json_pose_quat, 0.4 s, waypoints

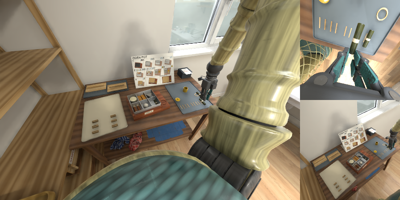R 352 -685 126, -16 3 -99, -26 -97 1, 16. Head -33 46. Camera 118 -44 652, 59 -38 -72, -54 -84 0
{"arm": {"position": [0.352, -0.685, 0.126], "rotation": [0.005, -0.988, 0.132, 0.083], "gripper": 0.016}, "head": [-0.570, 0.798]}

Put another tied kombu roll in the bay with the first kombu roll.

{"arm": {"position": [0.381, -0.621, 0.186], "rotation": [0.009, -0.978, 0.118, 0.170], "gripper": 0.014}, "head": [-0.568, 0.798]}
